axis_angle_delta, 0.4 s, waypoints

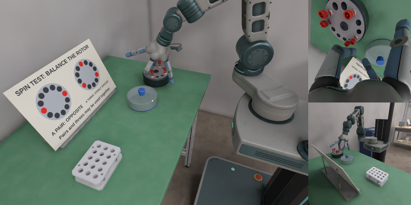R 579 -33 117, 43 1 -90, -2 100 0, 28, tips 0 -24 157, 118 0 143, 0 23 157, -117 0 144. Camera 218 687 610, 33 -68 -65, -91 -40 -4

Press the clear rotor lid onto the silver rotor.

position: -0.8 9.6 -1.8; rotation: 0.02 1.00 0.01 1.2; gripper: 2.8; thumb: 0.0 0.0 0.0; index: 0.6 0.0 -0.5; middle: 0.0 0.0 0.0; ring: -0.7 0.0 -0.6
